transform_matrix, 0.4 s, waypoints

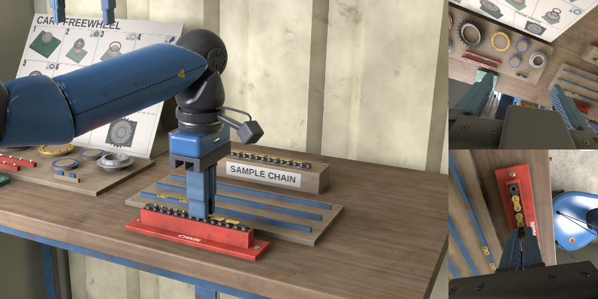R 358 -393 54, 0 0 -100, -99 17 0, 9. L 616 -67 294, 0 0 -100, 0 -100 0, 94. Base. Camera -434 -676 420, 91 29 -31, 30 -95 0
right matrix: -0.169 -0.986 0.000 0.358 -0.986 0.169 -0.004 -0.393 0.004 0.000 -1.000 0.054; gripper: 0.009
left matrix: 1.000 0.000 0.000 0.616 0.000 -1.000 0.000 -0.067 0.000 0.000 -1.000 0.294; gripper: 0.094
base: 0.000 0.000 0.000

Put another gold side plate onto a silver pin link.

right matrix: -0.168 -0.986 0.000 0.358 -0.986 0.168 -0.004 -0.393 0.004 -0.001 -1.000 0.050; gripper: 0.019
